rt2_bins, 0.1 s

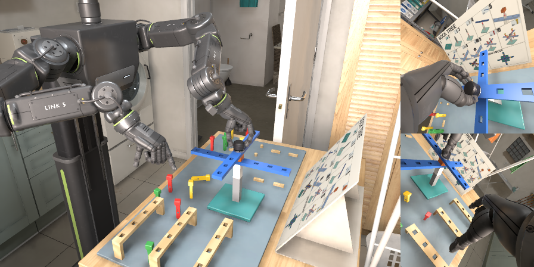R 447 -258 1071, 0 0 -100, 97 26 0, 60, tips 13 -10 103, 13 89 104, 5 36 62, -9 34 56, -18 33 50. L 586 -38 1064, 0 0 -100, -83 -56 0, 31, tips 12 -17 105, 20 -61 105, 6 -61 106, -8 -34 55, -18 -33 50. Base. Camera 860 -811 1476, -41 80 -43, 89 45 -2

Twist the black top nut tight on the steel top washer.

0 128 128 128 128 128 128 65 128 128 128 128 128 128 128 128 128 128 128 128 128 128 128 128 128 128 128 128 124 216 128 128 128 128 128 128 128 129 128 128 128 128 128 128 128 128 128 128
